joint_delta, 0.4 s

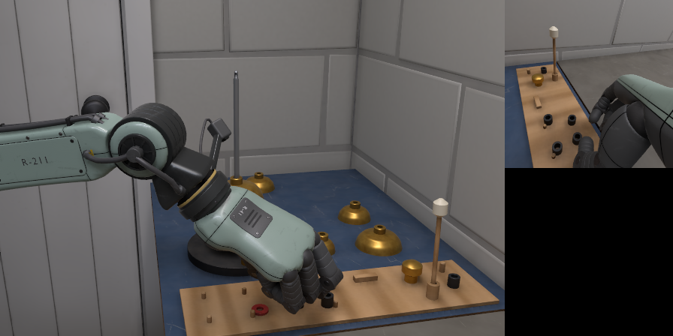R joints 25 4 95 4 -56 33, 621 -192 41, 32 27 -91, 64 -76 0, 13, tips 22 33 129, 23 79 131, 8 52 89, -13 49 80. Torso joints 771. Base. Camera 410 -749 400, 26 91 -32, 96 -27 0

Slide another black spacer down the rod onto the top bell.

R489503485490514512497t500502499i500498499m500500500r500500499
